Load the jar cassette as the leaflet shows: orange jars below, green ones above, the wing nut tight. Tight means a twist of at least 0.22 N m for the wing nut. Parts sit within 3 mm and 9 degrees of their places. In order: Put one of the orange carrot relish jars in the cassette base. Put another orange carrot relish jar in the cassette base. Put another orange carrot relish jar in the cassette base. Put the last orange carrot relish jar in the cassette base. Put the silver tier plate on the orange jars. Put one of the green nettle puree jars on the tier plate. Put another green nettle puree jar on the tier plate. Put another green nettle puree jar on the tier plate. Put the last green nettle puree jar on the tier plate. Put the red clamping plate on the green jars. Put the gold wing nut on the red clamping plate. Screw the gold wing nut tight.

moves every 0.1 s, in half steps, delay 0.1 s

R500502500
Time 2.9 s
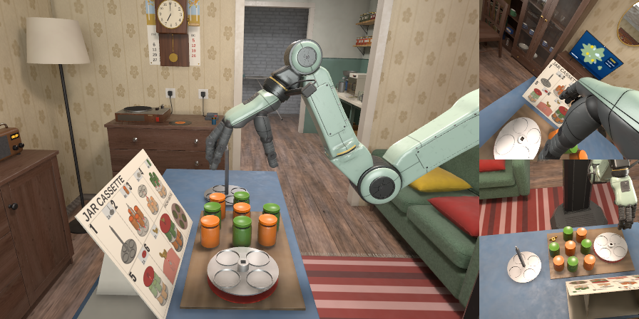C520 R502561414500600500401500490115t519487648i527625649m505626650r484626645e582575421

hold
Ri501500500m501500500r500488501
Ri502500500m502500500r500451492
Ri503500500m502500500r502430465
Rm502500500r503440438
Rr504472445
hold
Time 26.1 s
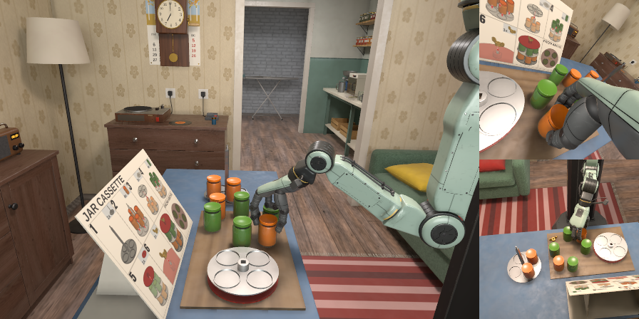C520 R523622451495600493422500563053t520519649i531590651m508591651r487548579e628604420

Rt502525495i499489497m499489496r500500497
R500498500t503536491i498484496m499484495r500500496
R500472500
R500442500t503534491i498482496m500483495r500500497
R497416500r500500497
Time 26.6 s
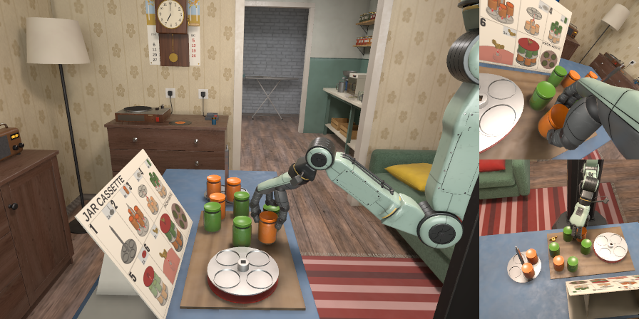C520 R523618451494600493422500563049t520522648i531589650m508590649r487548575e627604421

R493400504r500500497
R480398514r500501497
R464406526r500501497
R450420543
R441434557r500501497
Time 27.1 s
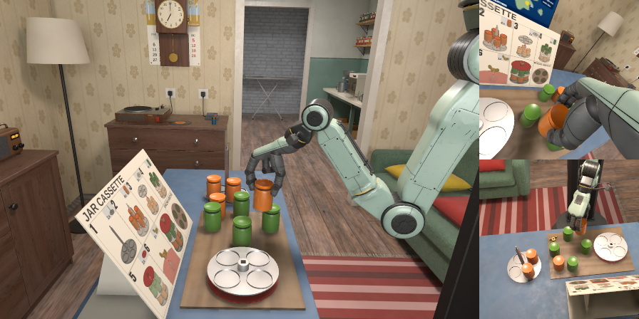C520 R516591456494600492422500563049t520522648i531589650m508590649r487549570e600600429

R437448570
R438458577
R439466581501498501500r500502499
R439472584501494501500
R441476588501494501500
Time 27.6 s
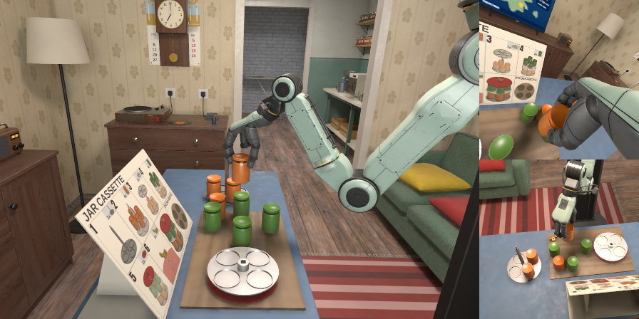C520 R500580475495600492421501562049t520522648i531589650m508590649r487551568e582591440

R445480590501492501500
R446484591501492504500
R449484594501492504500
R452488594503492503500
R455492597503490503500
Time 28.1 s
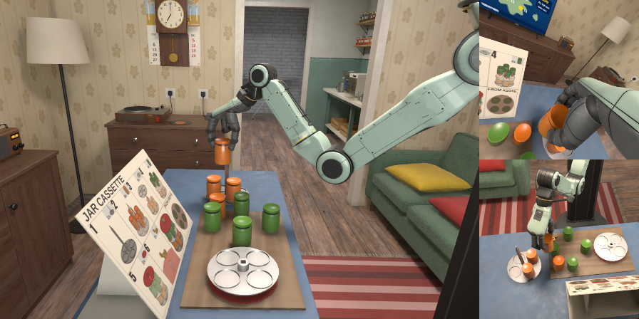C520 R484575503496600492416502555049t520522648i531589650m508590649r487552567e569575459

R459496598503490503500
R463500600501492504500
R470510601
R479520602503498503500
R492538595
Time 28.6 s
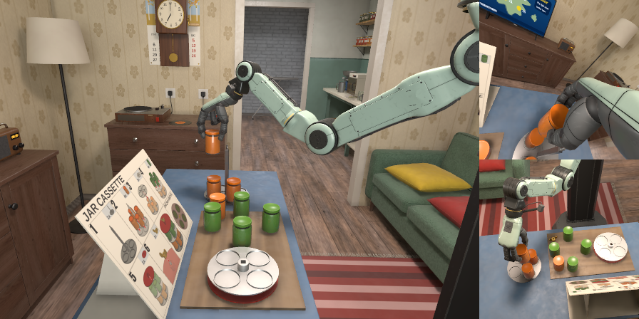C520 R475576528497600491413501549049t520522648i531589650m508590649r487552567e565562472

R504558582
R519580560
R528594537
R531604517501500501500
R527606505
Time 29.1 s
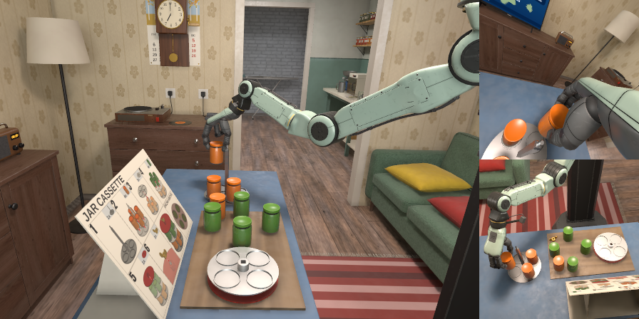C520 R480598546496600492412501548049t520522648i531589650m508590649r487552567e570560480

R518596499
R509576497
R504544499
R501514499
hold
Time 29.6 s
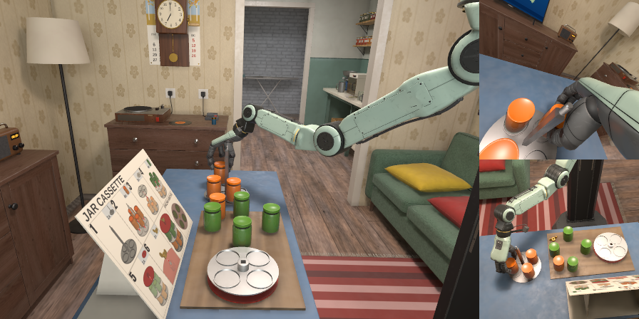C520 R482614546496600492412500548049t520522648i531589650m508590649r487552567e573565478

hold
hold
R500520497501500501500
R499538496
R499538496
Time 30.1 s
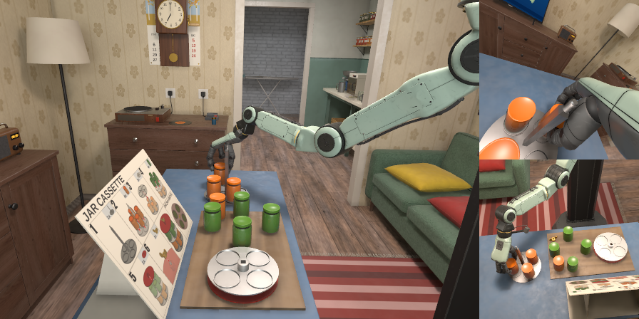C520 R482618545496600492413500548049t520522648i531589650m508590649r487552567e573566478

R497522500
R500512500
hold
hold
hold
Rt502526494i498486497m500487497
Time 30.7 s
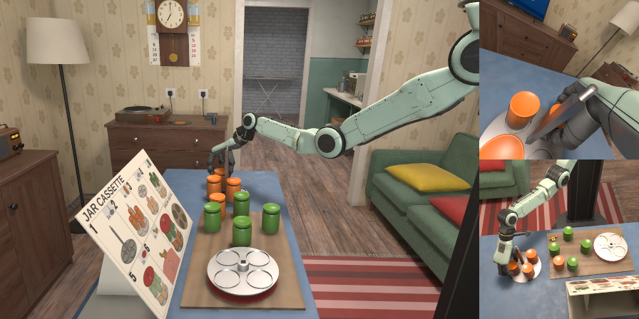C520 R482622545495600493413499548049t519522648i531589650m508590649r487552567e574566477

R499500499t501509499i499495499m500496499
Rt500499500i500501500m500501500
hold
Ri500501500m500501500
Rt501500500i500501500
Rt500498500i500503500m500503500
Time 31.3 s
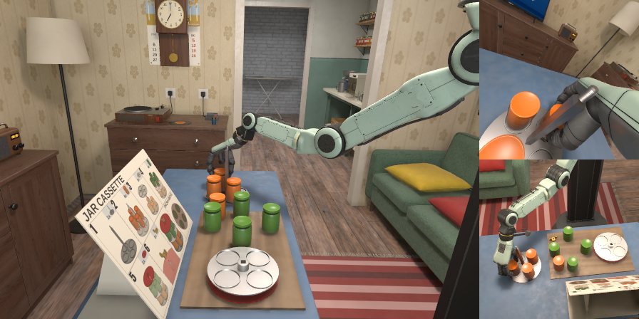C520 R482622545495600493413499548053t519519648i531591650m508592649r487552567e574566477

R500500500t500493500i500507500m500507500r500498503
R500498500t500493500i500507500m500510500r500497507
R500484500t500495500i500504500m500506500r500497508
R500464500t500499500m500501500r500498507
R503438500m500497500r500499505
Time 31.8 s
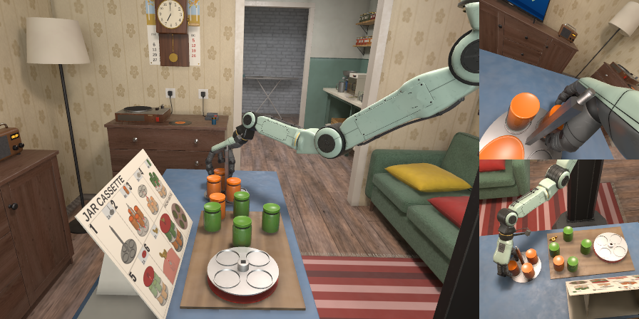C520 R482619545495600493413499548068t519513648i531599650m508601650r487549575e574566477

R507414499r500500504
R511402495
R514402489
R519408476497500500500
R522418462494502500500
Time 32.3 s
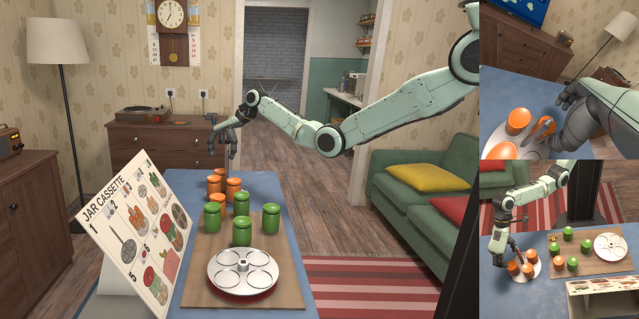C520 R484597543495600493413499549066t519513648i531598650m508599650r487548580e573566478

R521440441489504503500
R517466420484508507500
R511494408479512510500
R503514405474512514500
R494532405473512515500
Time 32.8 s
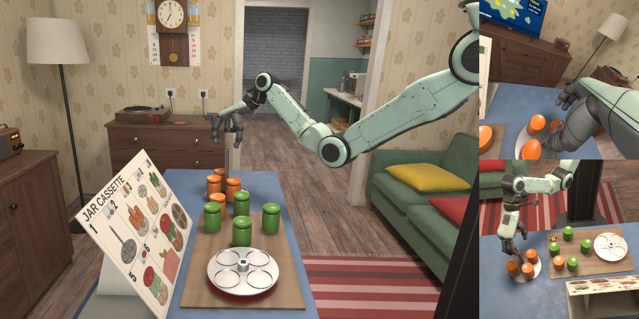C520 R489583523486597482417499556066t519513648i531598650m508599650r487549580e578576469

R491544408473514515500
R490550409474514517500
R487556412476514518500
R487562421479512518500
R488566428481510515500
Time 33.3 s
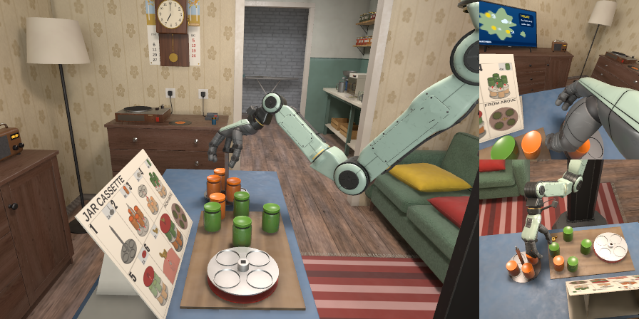C520 R485593500469588465424500565066t519513648i531599650m508599650r487549580e586588455

R494568445487508510500
R498568466494504506500
R499550484
R500524494
hold
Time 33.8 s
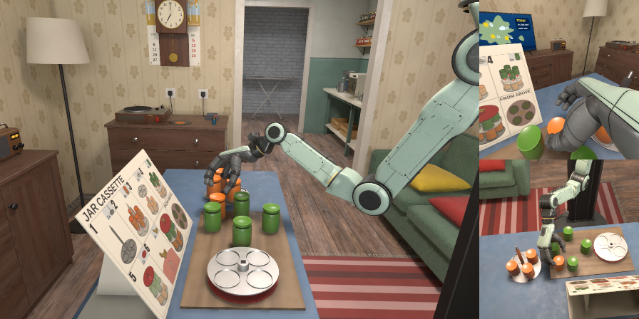C520 R483609486460582459428500570066t519513648i531598650m508599650r487549580e596596444

hold
R500506500
R500530500
R501556501
R501560501
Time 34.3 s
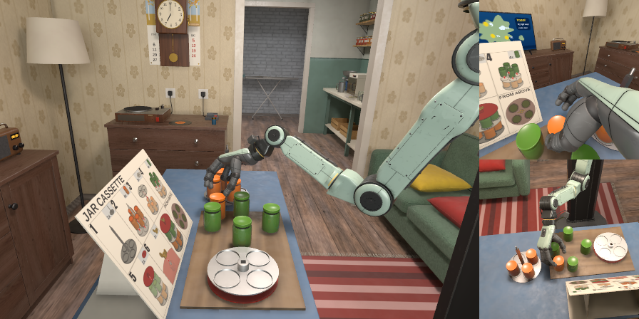C520 R483612486460582459428500569066t519513648i531598650m508599650r487549580e597596444

R500548500t500502500i499498500m500499500
R500530500t500505500i499495500m500495500
R500514500i500495500
Rt500505500i500495500m500495500
R500504500t500504500i500495500m500495500
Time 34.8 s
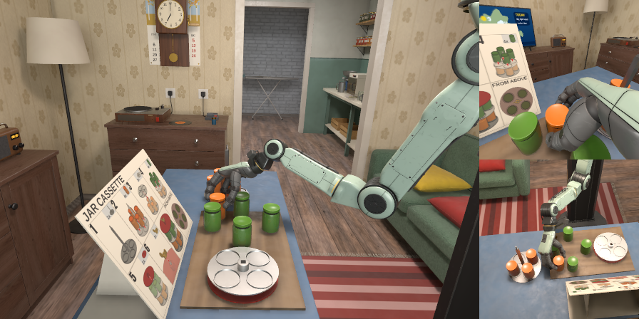C520 R483622487460582459428500569058t519517649i531594650m508594650r487549580e599597442

Rt500504500i500495500m501500500
Rt500504500i500495500m500501500
Rt500501500i500500501m500499500
Rt501512498i499494499m500492498r500500498
R500498500t502525495i499488497m500486497r500500496
R500476500t503534492i498483496m499483496
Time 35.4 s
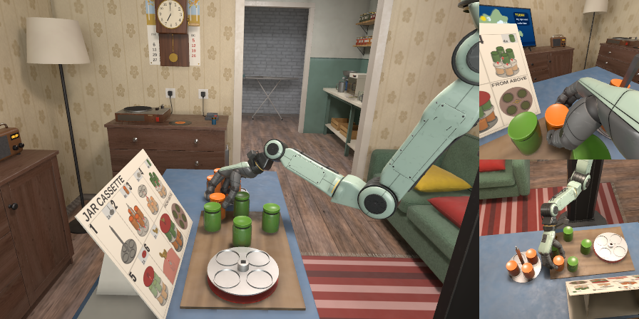C520 R483623487460582459428500570051t520521648i531590650m508593650r487549579e599597442

R500446500m499484496r500500496
R503420503t503535491i498483496m500482495r500500497
R508408511500502500500t503534491r500500497
R522416531500512500500r500501497
R537434550499520499500
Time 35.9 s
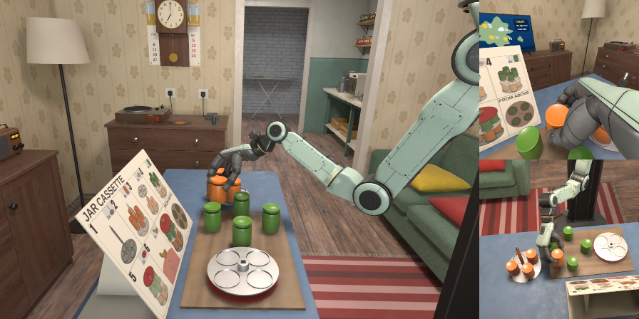C520 R486603490458582461431500573049t519522649i531588650m508592650r487549572e596595445

R547452566499526499500r500501497
R553468580500530500500
R554482584500532500500r500501497
R551488587500534500500
R542496590500534500500
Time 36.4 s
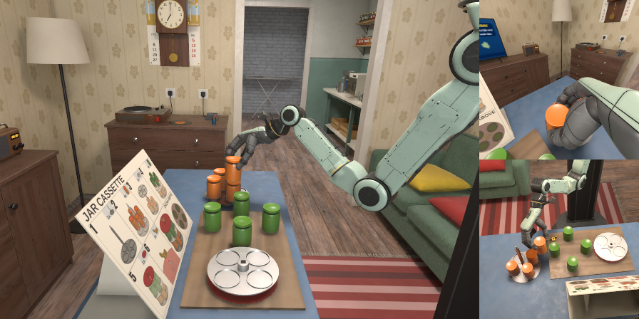C520 R498595509450582472452500588049t519522649i531588650m508592650r487550569e598595449

R537504592500534500500r500501499
R527518594501532499500
R516532588501526499500
R499552574503518500500
R488568554503512500500
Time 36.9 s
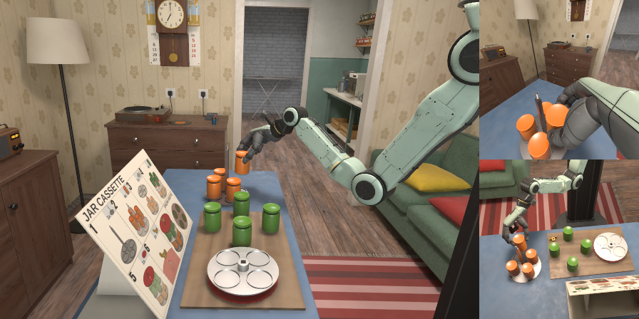C520 R505599534444582487477501597049t519522649i531588650m508592650r487551567e599593454

R485576528
R490568513
R494542503
hold
R501502499
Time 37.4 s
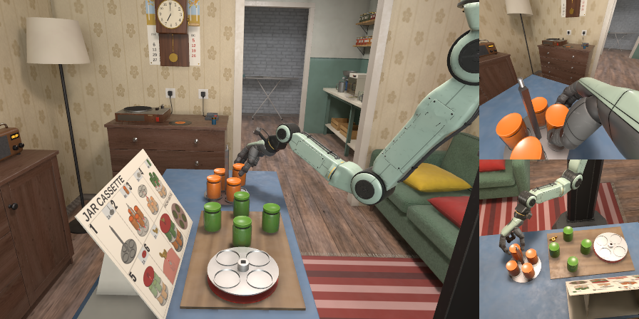C520 R502614540444582489481500598049t519522649i531588650m508592650r487551567e599593455

R501502499
R500504500
R500522500
R501538499499500501500
R501538499
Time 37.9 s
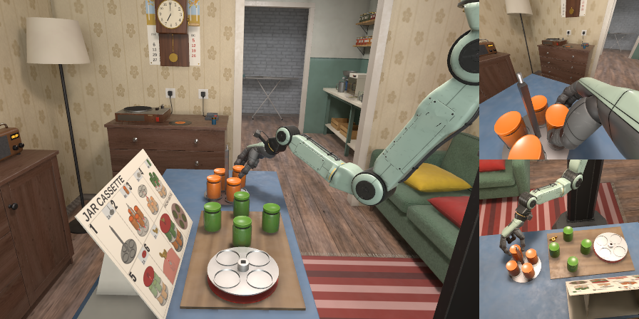C520 R502619540444582489481500598049t519522649i531588650m508592650r487551567e599594454

R501524501
R503512500
hold
hold
hold
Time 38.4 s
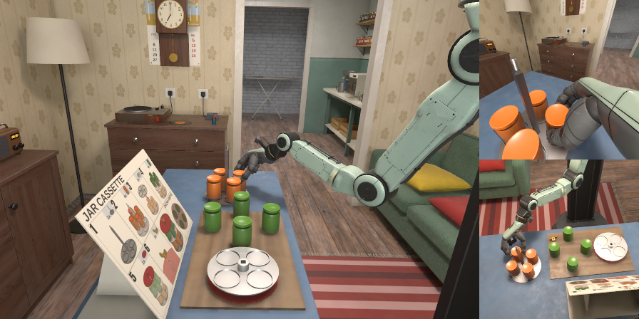C520 R502622540443582489481500598049t519522649i531588650m508592650r487551567e600594453

R499504499t502526494i499487498m499487497
Rt501509499i499496499m500495499
R500502500t500499500i500501500m501500500
Rm500501500
hold
Rt499500500i500501500m500501500
Rt500499500m500501500
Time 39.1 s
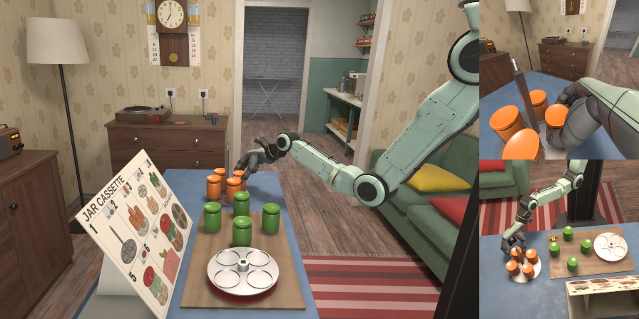C520 R502622540443582489481500598054t520519649i531591650m508594650r487551567e600594453

Rt500495500i500505500m500505500r500499501
R500500500t500491500i499509500m500509500r500498506
R500482500t500493500i500507500m500507500r500497508
R499458499t500502500i499500500m500499500r500498510
R500438483501500499500t500508500i500493500m500493500r500499507
R503428458501498496500t500512500i500490500m500490500
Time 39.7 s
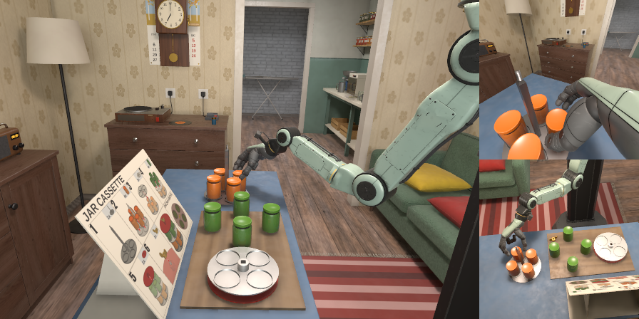C520 R502613539444582489481500598062t520516649i530595650m508598650r487548578e599594454

R505436431502498493500t500511500i500490500m500489500
R507454410500496492500t500503500i500495500m500495500
R509474397500496492500t500503500i500496500m500495500
R509486394500496492500i500499500m500499500
R510492393500496492500t501510498i500495499m500495499r500501498
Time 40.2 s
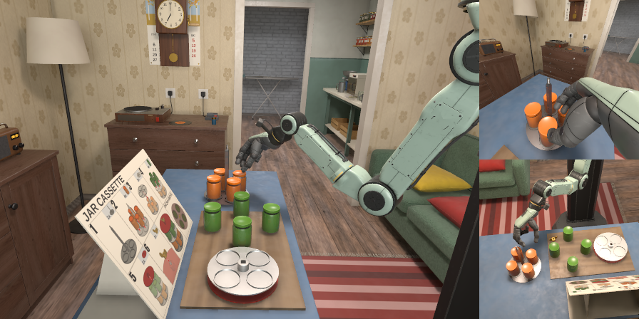C520 R505601515449586490479499598042t520525649i531586650m508587650r487548580e602598443

R509494391500496492500t500502500i500499500m500498500r500501500
R507498390500496492500t500506499i500497500m500497499r500500499
R506502391500496492500t499497501i500502501m500500501r500499501
R506504391500496492500
R506504391500494492500i500502500r500500501
